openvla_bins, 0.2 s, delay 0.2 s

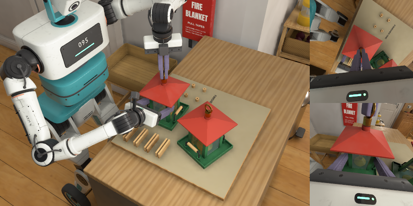R 23 4 1290, 50 -25 83, 84 36 -40, 89. L 34 -107 1216, 5 70 71, 100 -9 2, 5. Base. Camera 1878, -5 -70 -71

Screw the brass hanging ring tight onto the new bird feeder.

128 128 128 128 128 128 157 128 128 128 128 128 128 91 128 128 128
